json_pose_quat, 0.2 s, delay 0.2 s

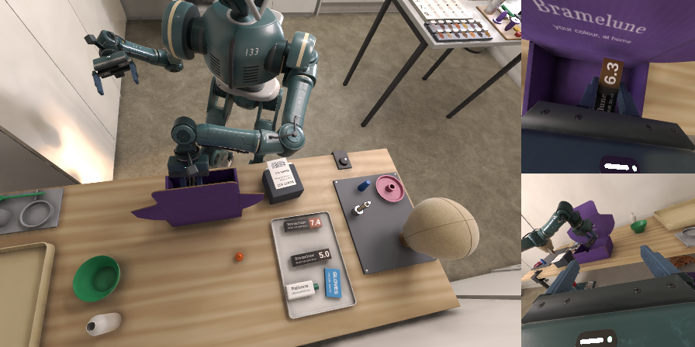R 294 -356 200, 79 61 -7, 60 -79 -14, 110. L 559 6 124, 46 16 -87, 37 -93 3, 33. Base. Camera 799 224 853, -45 -4 -89, -26 96 9
{"right": {"position": [0.294, -0.356, 0.200], "rotation": [0.265, -0.707, -0.189, -0.628], "gripper": 0.110}, "left": {"position": [0.559, 0.006, 0.124], "rotation": [0.033, -0.950, -0.184, -0.251], "gripper": 0.033}, "base": [0.000, 0.000, 0.000]}

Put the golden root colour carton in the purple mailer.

{"right": {"position": [0.294, -0.356, 0.201]}, "left": {"position": [0.562, -0.002, 0.123], "rotation": [0.055, -0.940, -0.219, -0.254], "gripper": 0.030}}
